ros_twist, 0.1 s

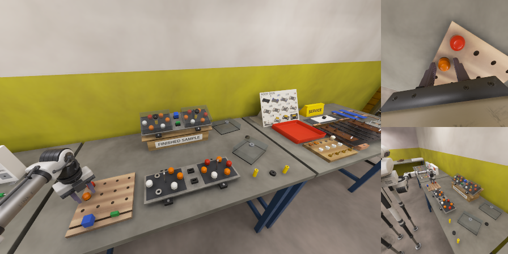R 684 319 34, 0 1 -100, 64 -76 -1, 42. Base. Camera 256 -26 578, 81 -25 -53, -29 -96 0

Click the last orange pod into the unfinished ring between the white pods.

twist: {linear: {x: 0.000, y: 0.001, z: -0.003}, angular: {x: 0.00, y: 0.00, z: 0.00}}
gripper: {position: 0.019}
cmd_vel: {linear: {x: 0.000, y: 0.000}, angular: {z: 0.00}}
